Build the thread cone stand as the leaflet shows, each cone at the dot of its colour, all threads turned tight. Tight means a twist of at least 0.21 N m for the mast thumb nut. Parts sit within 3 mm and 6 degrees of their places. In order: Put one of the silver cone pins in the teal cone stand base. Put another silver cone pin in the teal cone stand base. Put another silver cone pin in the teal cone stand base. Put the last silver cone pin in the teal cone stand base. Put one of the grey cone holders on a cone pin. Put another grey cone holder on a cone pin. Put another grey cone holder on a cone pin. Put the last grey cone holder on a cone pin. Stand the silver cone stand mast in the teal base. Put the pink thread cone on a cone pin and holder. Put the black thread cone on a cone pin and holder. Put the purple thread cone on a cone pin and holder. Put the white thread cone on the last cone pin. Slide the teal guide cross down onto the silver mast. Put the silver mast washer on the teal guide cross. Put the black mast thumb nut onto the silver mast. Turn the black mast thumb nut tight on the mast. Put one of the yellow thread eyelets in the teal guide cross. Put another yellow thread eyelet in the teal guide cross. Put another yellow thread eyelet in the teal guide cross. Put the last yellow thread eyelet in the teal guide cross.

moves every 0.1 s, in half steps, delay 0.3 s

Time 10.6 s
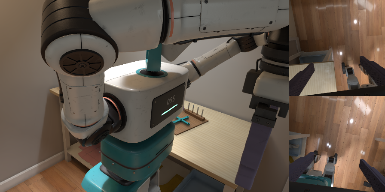C523 R553561332500600500442500418128e482507318 L632573401500600500442500418128e602520465

B432500501
B431500501
B431500500
B433500500
B435500500
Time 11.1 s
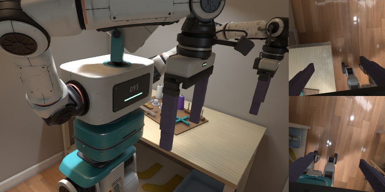C523 R523561353500600500443500418128e453507338 L602573422500600500443500418128e572520486

B437500501
B441500501
B445500500
B450500500
B456500500
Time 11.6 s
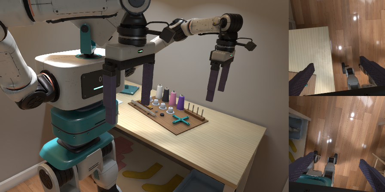C523 R493561374500600500443500418128e422507360 L572573444500600500443500418128e542520508

B463500500
B469500500
B476500501
B484500500
B492500500
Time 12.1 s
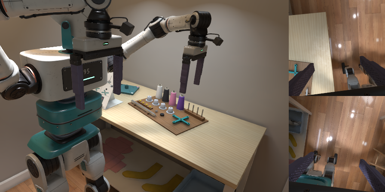C523 R472561389500600500443500418128e401507375 L551573458500600500443500418128e520520523

hold
hold
hold
hold
hold
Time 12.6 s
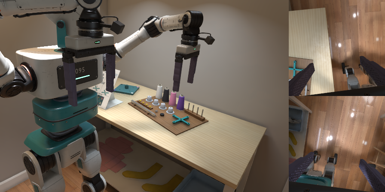C523 R467561392500600500443500418128e394507380 L547573462500600500443500418128e513520528

L509510525500494498460
L519524553500486494460
L528534580499478490460
L531540596501474490460e495520590
L534544604501472490460e497538594
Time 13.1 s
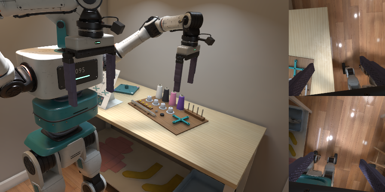C523 R467561392500600500443500418128e394507380 L548575465501600500446501416128e514520530

L536546608501470488460e497552596
L538548612501470488463e493558592
L536548612501472488500e489566586
L536548612503472488500e484570577
L536548612503470488500e480574569
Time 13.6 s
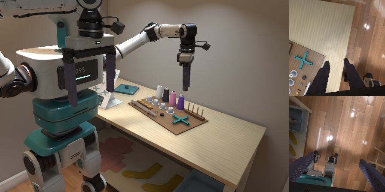C523 R468561392500600500443500418128e394507380 L557587493512599501470505405029e513529555

L536546610503470486500e474574565
L536546612503470486500e471572556
L536546612501470488500e469572548
L538548612501470488500
L538548614503470488500
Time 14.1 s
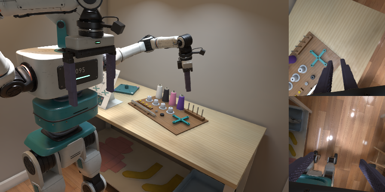C523 R468561392500600500443500418128e394507380 L567600525523597507499507400022e508550577

L536546612503470486500
L536546612503470486500
L536546612501470486500
L536546612501470486500
L536544612501472486500e479526511
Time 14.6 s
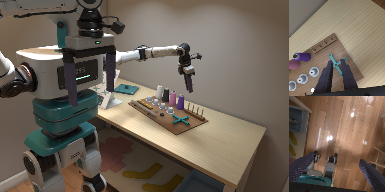C523 R467561392500600500443500418128e394507380 L577614556531594515528506404022e498568588

L534542606503472488500
L531540594503474488500
L522538567501482490500
L514534539500490494500
L507520514
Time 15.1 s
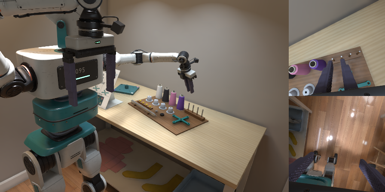C523 R467561392500600500443500418128e394507380 L587626587536590525554502416022e491575592

hold
hold
hold
hold
hold
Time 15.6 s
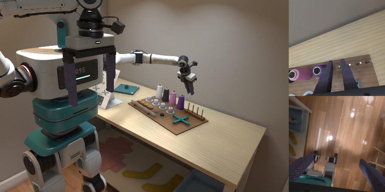C523 R467561392500600500443500418128e394507380 L589632595537588528560500420022e491575593

L502500500
hold
hold
L500500498
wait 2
Le498490502
hold
L500500500e502482502
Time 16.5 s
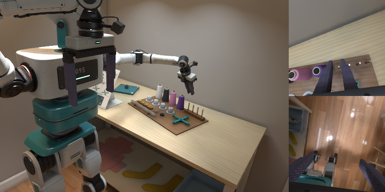C523 R467561392500600500443500418128e394507380 L589632594537588528560500420022e491575593

Le500482502
Le502484502
hold
Le502486502
hold
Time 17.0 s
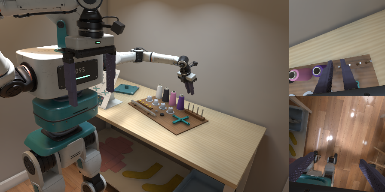C523 R467561392500600500443500418128e394507380 L589632595538588528560500420022e491572593

Re500500500 Le500484500
hold
Re500502500 Le500486500
hold
Re500500502 Le502488500
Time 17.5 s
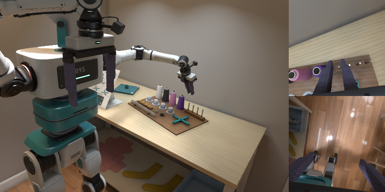C523 R467561392500600500443500418128e394506379 L589632595537588528560500420022e491568593

hold
Re502500500 Le500486498
L500500500
Re498500500 Le502484498
hold
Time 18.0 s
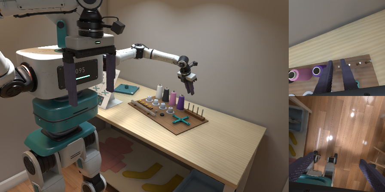C523 R467561392500600500443500418128e394507380 L590632594538588528560500420022e491565593

Le502484496
hold
Le502482496
Le500476496
Le500478496
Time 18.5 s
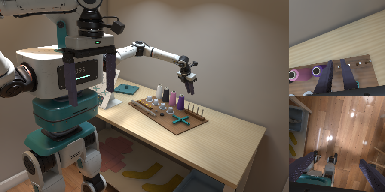C523 R467561392500600500443500418128e394507380 L589632595537588528560500420022e492561592

L500500500e502476494
Le504474492
Le504476492
L500498502e505472490
Le507466486
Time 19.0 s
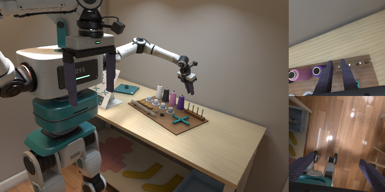C523 R467561392500600500443500418128e394507380 L589632594538588528560500420022e493555591

Le509466484
Le509466482
Le511464479
Le513462475
hold
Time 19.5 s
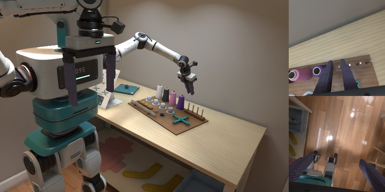C523 R467561392500600500443500418128e394507380 L589632595538588528560500420022e495547588

hold
hold
L498518500
L498538496
L498550496
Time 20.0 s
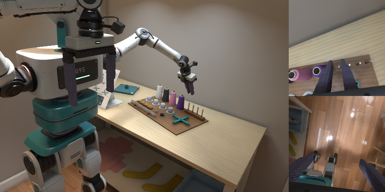C523 R467561392500600500443500418128e394506380 L589632594538588528560500420022e497540583

L498554496
L496546496
L498534496500502500500
L500518498
hold
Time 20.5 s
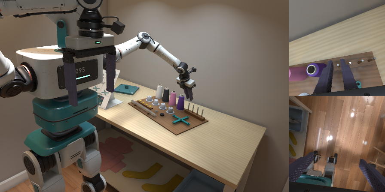C523 R468561392500600500443500418128e394507380 L589644593537589528560500420022e499546584

hold
hold
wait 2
L500504500500500498500
L500508500
L498510498
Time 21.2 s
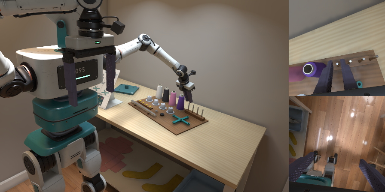C523 R467561392500600500443500418128e394507380 L589647593538588528559500419022e500549584

L498512498
L500512500
L502510502
L500510500
L500510500
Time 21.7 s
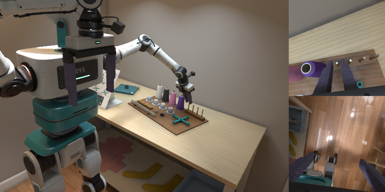C523 R467561392500600500443500418128e394507380 L589650593538588528559500419022e500550584

L500510500
L500510500
L500512500
L500512500e502504498
L500510500
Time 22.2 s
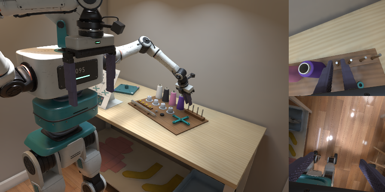C523 R467561392500600500443500418128e394507380 L589652593538588528559500419022e500552585

L500508500
L500510500
L500510500
hold
L500502500
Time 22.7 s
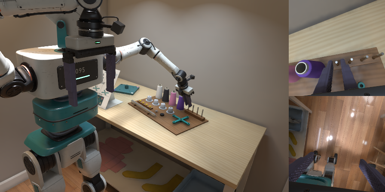C523 R467561392500600500443500418128e394507380 L589655593538588528559500419022e501554585

hold
L500502500500500500478
hold
hold
hold
hold
